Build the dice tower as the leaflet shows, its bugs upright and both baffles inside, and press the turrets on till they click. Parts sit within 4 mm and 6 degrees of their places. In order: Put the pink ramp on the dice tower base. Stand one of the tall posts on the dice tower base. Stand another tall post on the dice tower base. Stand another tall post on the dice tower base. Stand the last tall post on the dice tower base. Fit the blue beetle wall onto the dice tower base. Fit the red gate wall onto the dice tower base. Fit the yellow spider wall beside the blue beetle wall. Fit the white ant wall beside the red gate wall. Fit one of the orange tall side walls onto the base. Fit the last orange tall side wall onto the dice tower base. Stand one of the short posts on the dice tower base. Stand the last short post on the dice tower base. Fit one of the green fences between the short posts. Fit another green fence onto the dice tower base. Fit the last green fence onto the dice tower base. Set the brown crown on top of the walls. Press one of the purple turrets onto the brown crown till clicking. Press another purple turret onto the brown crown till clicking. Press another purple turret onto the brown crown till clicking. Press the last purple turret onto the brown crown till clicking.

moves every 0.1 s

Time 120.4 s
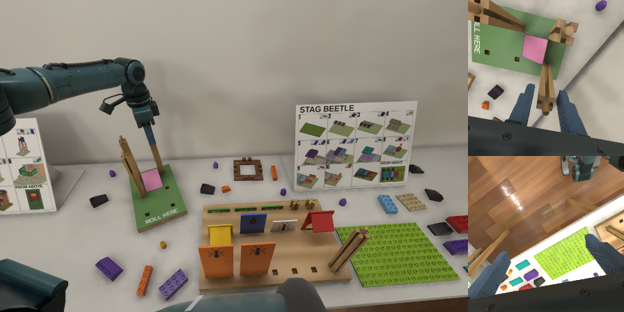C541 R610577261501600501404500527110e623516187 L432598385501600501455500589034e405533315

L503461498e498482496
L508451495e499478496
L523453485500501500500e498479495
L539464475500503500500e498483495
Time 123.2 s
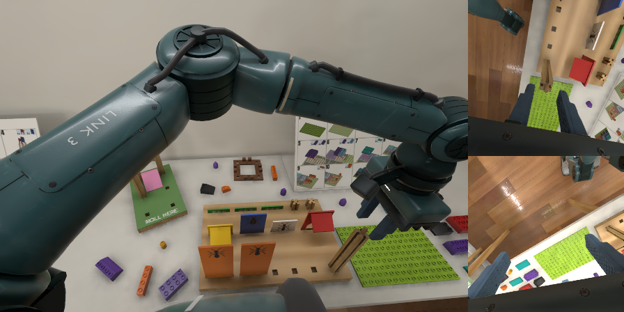C541 R610578261501600501404500527110e623517187 L563588300500600500493500600034e490521310

hold
hold
L500518500500501500500
L500534500
L499536500
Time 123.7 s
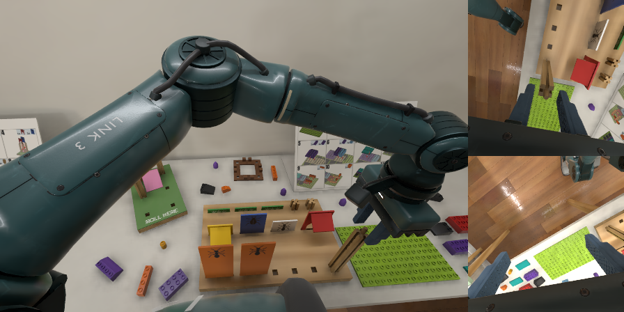C541 R610578261501600501404500527110e623517187 L563595300500600500494500600034e490525311

L500524500e503510500
L500513500
hold
hold
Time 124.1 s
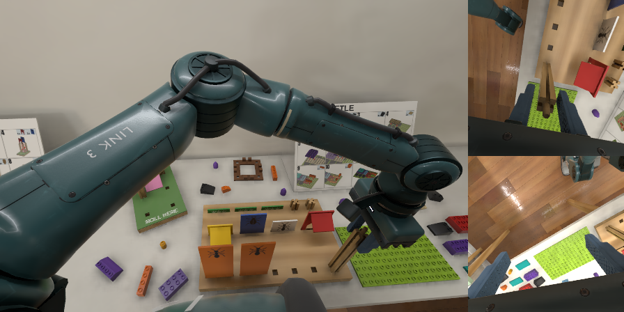C541 R610577261501600501404500527110e623517187 L563601300501600500494500600034e491528311

L499499500500500500467
hold
L500500500
hold
